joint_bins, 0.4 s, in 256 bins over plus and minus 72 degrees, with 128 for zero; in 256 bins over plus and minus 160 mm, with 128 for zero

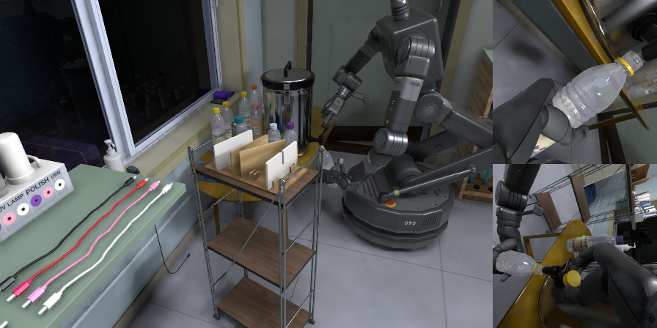R joints 50 26 -81 129 0 -76 9, 380 22 585, 48 -15 -86, 31 95 0, 23, tips 15 28 124, 23 66 125, 6 67 125, -10 43 56, -22 42 51. L joints 30 22 -75 49 12 43 114, 351 16 354, -15 -99 -8, -94 12 32, 28, tips 17 -18 124, 24 -72 128, 4 -52 117, -13 -56 119, -28 -88 110. Torso joints 97. Base. Camera 534 1560 1278, 13 -85 -51, -99 -12 -6

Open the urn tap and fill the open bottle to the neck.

124 125 122 129 119 124 131 23 128 128 128 128 128 128 128 128 128 128 128 128 128 128 128 128 128 128 128 128 128 128 36 128 128 128 128 128 128 128 128 128 128 128 128 128 128 128 128 128 128 128
